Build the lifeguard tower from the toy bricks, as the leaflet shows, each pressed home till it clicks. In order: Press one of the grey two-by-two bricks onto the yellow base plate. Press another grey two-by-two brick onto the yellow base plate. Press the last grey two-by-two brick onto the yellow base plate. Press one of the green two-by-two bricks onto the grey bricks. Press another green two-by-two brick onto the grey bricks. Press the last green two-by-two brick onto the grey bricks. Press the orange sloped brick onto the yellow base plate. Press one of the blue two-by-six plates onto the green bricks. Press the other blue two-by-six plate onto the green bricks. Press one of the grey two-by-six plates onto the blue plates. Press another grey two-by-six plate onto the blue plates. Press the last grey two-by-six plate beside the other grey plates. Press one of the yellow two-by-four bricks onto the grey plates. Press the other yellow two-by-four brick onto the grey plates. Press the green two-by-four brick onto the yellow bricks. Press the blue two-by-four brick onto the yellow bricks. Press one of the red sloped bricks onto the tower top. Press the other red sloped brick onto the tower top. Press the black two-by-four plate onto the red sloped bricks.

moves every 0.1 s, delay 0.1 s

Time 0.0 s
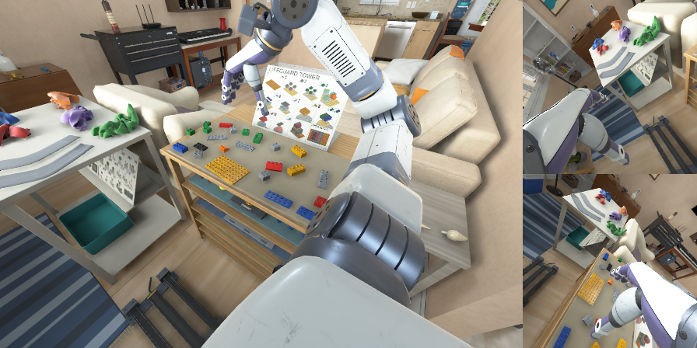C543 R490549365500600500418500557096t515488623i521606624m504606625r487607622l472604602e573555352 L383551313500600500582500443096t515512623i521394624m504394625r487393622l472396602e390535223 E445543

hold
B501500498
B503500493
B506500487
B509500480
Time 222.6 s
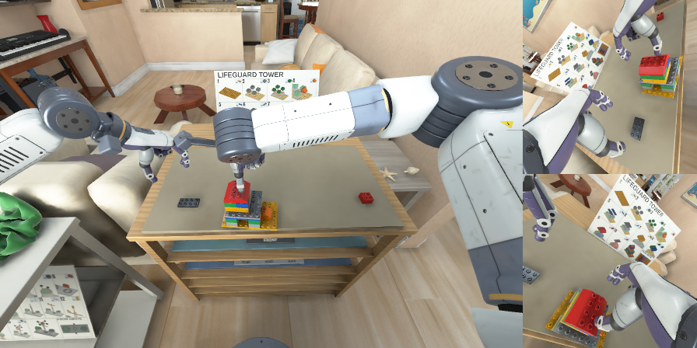C545 R488594343499600500508500600071t515504624i524590625m506590625r490541565l478540558e570532317 L439589344500600500430500429070t515496624i524410625m506410625r490460566l479461559e367562270 E500545

R501507506500500499500l501499501
R500512501
R500515500
R500521499
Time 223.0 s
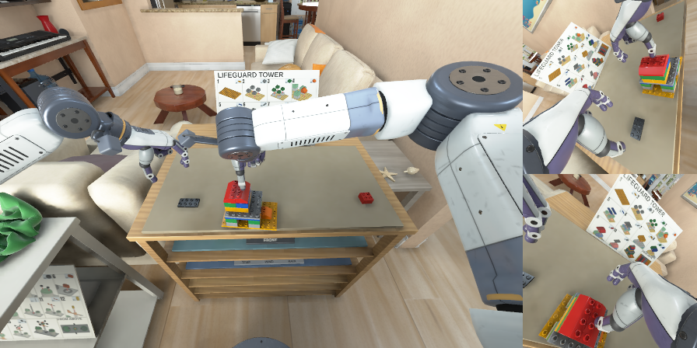C545 R488595346500600500508500600072t514503624i524590625m506590625r490540566l478539559e569533318 L439589344500600500430500429070t515496624i524410625m506410625r490460566l479461559e367562271 E500545

R501524500t502502501
R501523499t503503501
R501522499
R500515498t503504501
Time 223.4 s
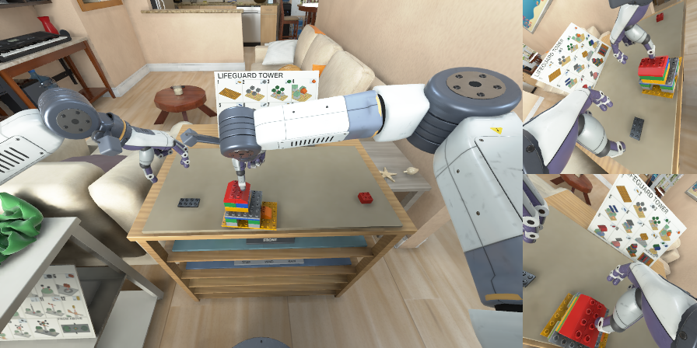C545 R488596347498600497508503600072t513502624i524590625m506590625r490540566l479539559e570535319 L439589344500600501430500429070t515496624i524410625m506410625r490460566l479461559e367562271 E500545

R501508498t504504501
R500500498t504504501
R500493499t504504501e498490498
R499492499t503504501
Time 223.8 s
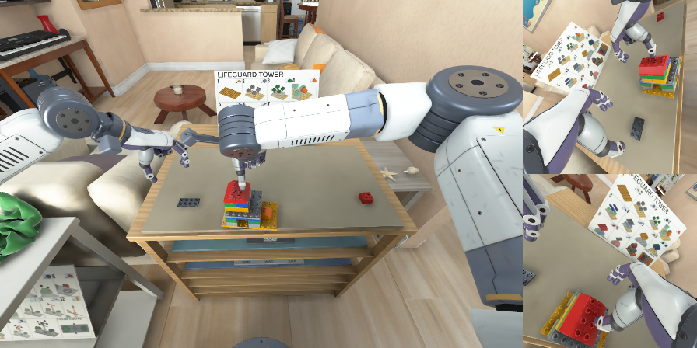C545 R489596346500600497508503600070t515504624i524590625m506590625r490540566l479539559e570535317 L439589344500600500430500429070t515496624i524410625m506410625r490460566l479461559e367562270 E500545

hold
Rt498499500
Rt498497499
hold
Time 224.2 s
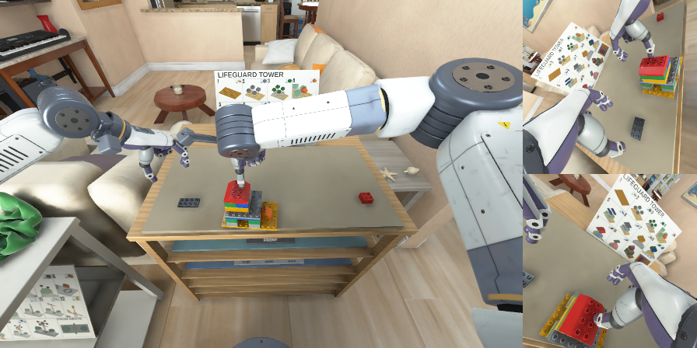C545 R489594346500600499508501600068t517507625i524590625m506590625r490540566l479539559e569532317 L439589344500600500430500429070t515496624i524410625m506410625r490460566l479461559e367562270 E500545

Lm500501500
R500500500 Lt500504501i498495501m499512498
Lt500510500i495489500m499531483
Lt500514499i494487499m500543461
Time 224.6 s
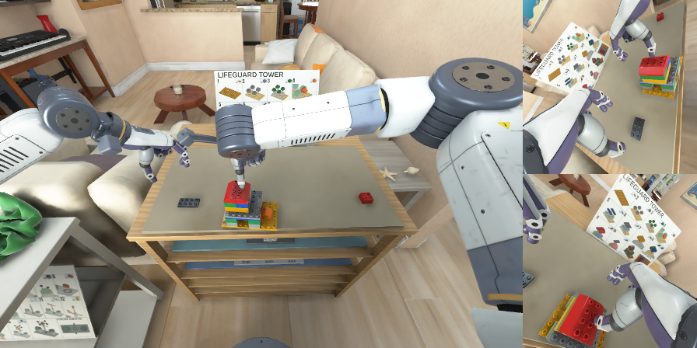C545 R489594346500600500508500600070t516504624i524590625m506590625r490540566l479539559e569532317 L439589344500600500430500429071t515498625i523407626m506417624r490460566l479461559e367562270 E500545

Lt500512498i494489498m501532455
Li496494498m501515468
Li497498499
Lm500501495
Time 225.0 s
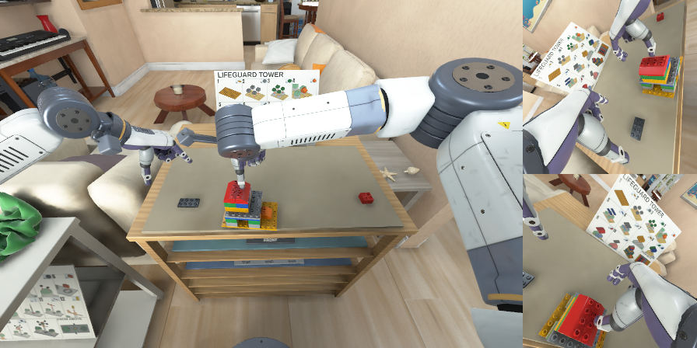C545 R489594346500600500508500600071t516504624i524590625m506590625r490540566l479539559e569532317 L439589344500600500430500429070t515511623i516395624m506456578r490460566l479461559e367562270 E500545

hold
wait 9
R500497500 Lt500490501i500506501
R501492500 L501500500500498500500t500484500i500512501
R506486500 L501500500500494500500t500484498i500512501
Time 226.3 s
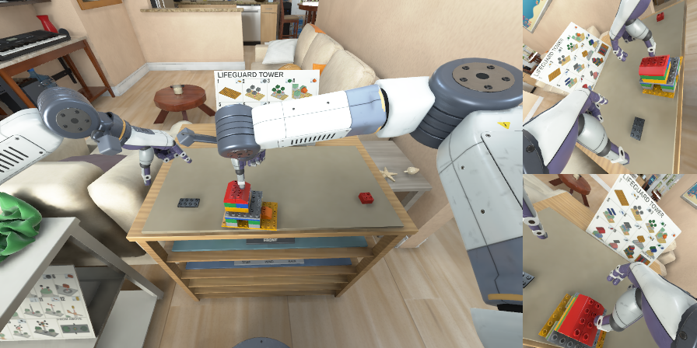C545 R489594346500600500508500600071t516504624i524590625m506590625r490540566l479539559e569532317 L439589344500600500430500429068t515510623i515397625m506457574r490460566l479461559e367562270 E500545

R513483500500499500500 L501500500500491500500t500487491i500508499
R527486499500498500500 L501502500500488500500t501487484i500508490
R541493498500497500500 L502506501500485500500t500490486i500511485
R553499498500497500500e554501482 L503513501500484500500t501488490i501511483
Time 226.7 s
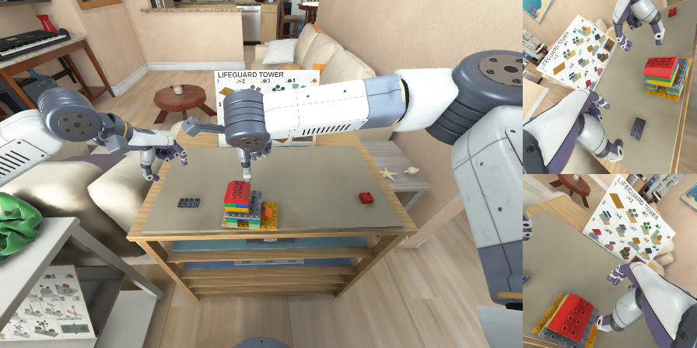C545 R494588346500600500506500600071t516504624i524590625m506590625r490540566l479539559e576530315 L440590344500600500439500421040t516490616i515412624m506457574r490460566l479461559e367562270 E500545

R558502498500497500500e559502476 L502519501500484500500t500489496i501510490
R553504497500497500500 L501524500500484500500t501492499i502510496
R544506497499497500500 L501527500500483500500t500497499i501507499
R528506499499498500500 L502528500500483500500i500505500
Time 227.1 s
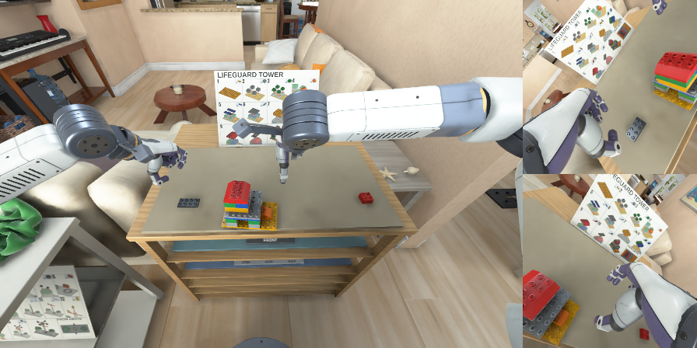C545 R516588345500600500502500600071t516504624i524590625m506590625r490540566l479539559e598531306 L440597345500600500459500409020t517477606i516426608m506457574r490460566l479461559e367564270 E500545

R515505500 L502528501500484500500t500501500i500504500
L501529501500484501500
L501527501500484501500t500497501e505509508
L501524500500486500500t500499500
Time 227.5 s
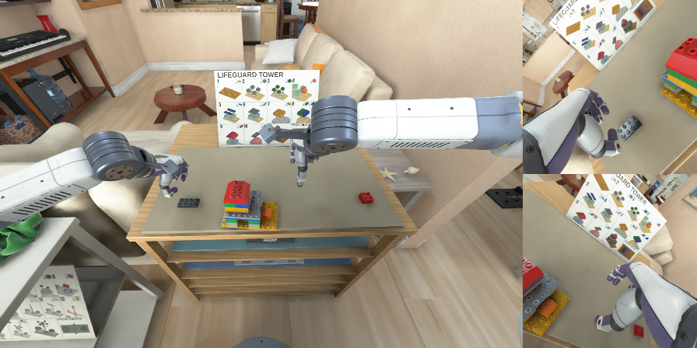C545 R524590344500600500500500600071t516504624i524590625m506590625r490540566l479539559e606534302 L441608345500600500481500402017t517477606i517432608m506457574r490460566l479461559e368568272 E500545

L501520500500489500500t501495499i501505498m500500498r500500498l500500499
L501513500500492500500t500499499i500502499m500499500r499500500l500499500
L500507500t501496498i501505498m500500498r500500498l500500499
Lt500500501i499498501m500500501r500500501l500500501
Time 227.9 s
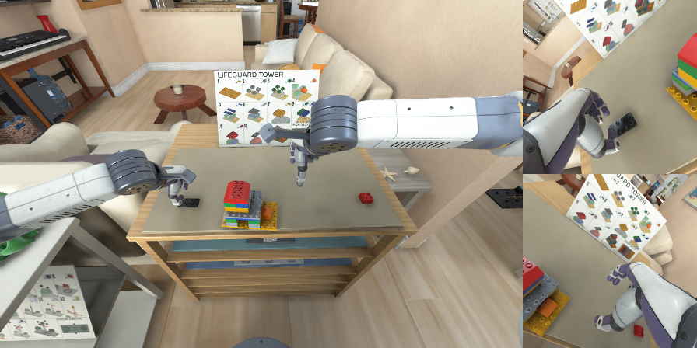C545 R524590344500600500500500600071t516504624i524590625m506590625r490540566l479539559e606534302 L441617345500600500498500400012t517473606i518436607m506457573r490460565l479461559e370571274 E500545

L500501500t500500501
hold
Li500499500
hold
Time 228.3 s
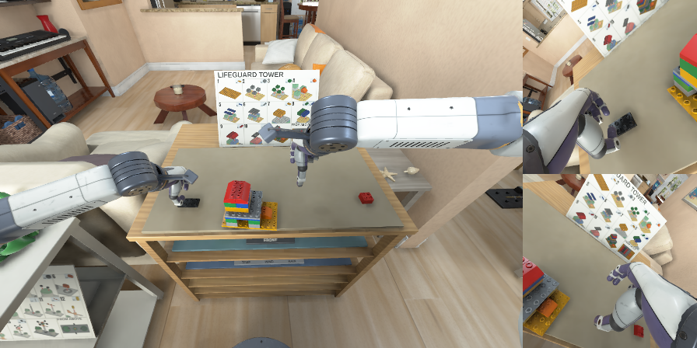C545 R524590344500600500500500600071t516504624i524590625m506590625r490540566l479539559e606534302 L441617345500600500499500400012t517473606i517434608m506457574r490460566l479461560e371572275 E500545

L500503500
L500508500
L500513499
L500515500500499500500
L500515500
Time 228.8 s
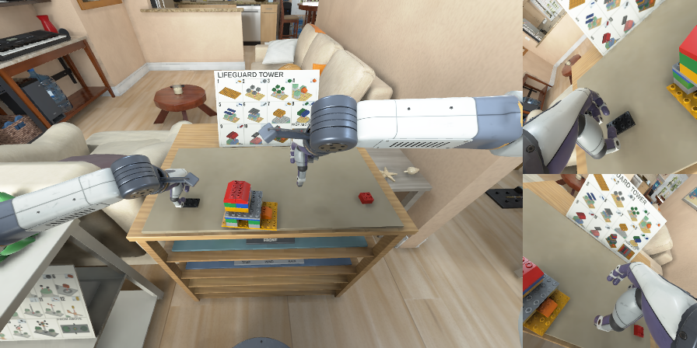C545 R524590344500600500500500600071t516504624i524590625m506590625r490540566l479539559e606534302 L441620345500600500499500400012t517473607i517434607m506457574r490460566l479461560e371573274 E500545

L500514500
L500511500
L500507500
L500504500
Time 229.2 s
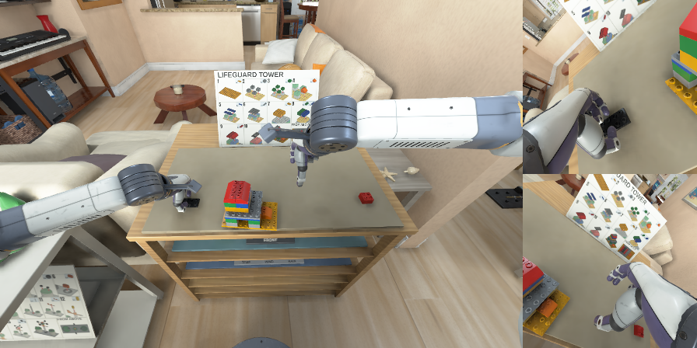C545 R524590344500600500500500600071t516504624i524590625m506590625r490540566l479539559e606534302 L442626345500600500500500400012t517473607i517434607m506457574r490460566l479461560e371575274 E500545

hold
hold
Lt500495500i500505500
hold
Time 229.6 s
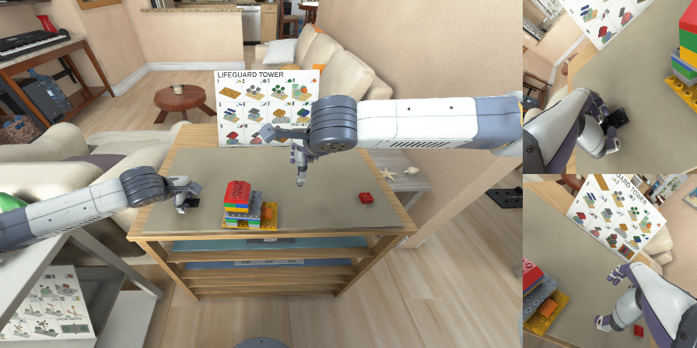C545 R524590344500600500500500600071t516504624i524590625m506590625r490540566l479539559e606534302 L442627345500600500500500400012t517473607i517434607m506457574r490460566l479461560e371575274 E500545

hold
Li501505500
Lt500501499i500502499r500500499l500500499
Lt501500498i501503498m500500497r500500497l500500497
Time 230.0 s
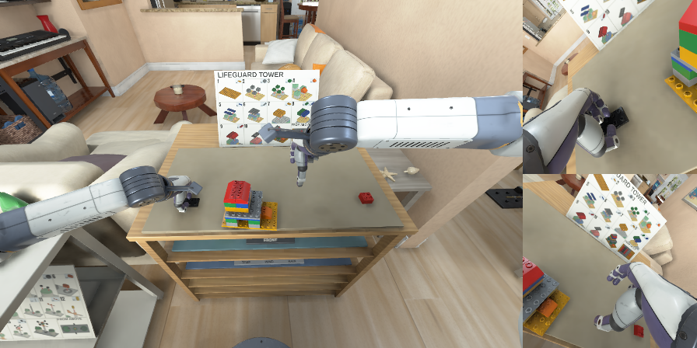C545 R524590344500600500500500600071t516504624i524590625m506590625r490540566l479539559e606534302 L442627345500600500500500400007t517469607i518438608m506457574r490460566l479461560e371575274 E500545

Lt501497498i501504498
Li501503499m500500497r500500497
Lt500497499i500503499m500500497r500500497l501499498
Lm500500497l501499498
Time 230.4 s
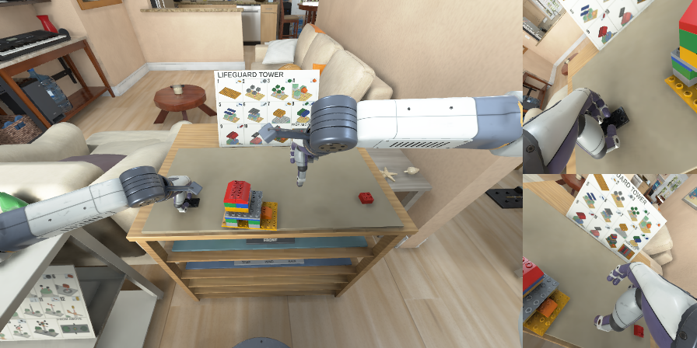C545 R524590344500600500500500600071t516504624i524590625m506590625r490540566l479539559e606534302 L442627345500600500500500400007t518470607i518438608m506457571r490460563l478461557e371575274 E500545

Lr500499498
hold
Ll500500499
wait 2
L500499500
L500497500
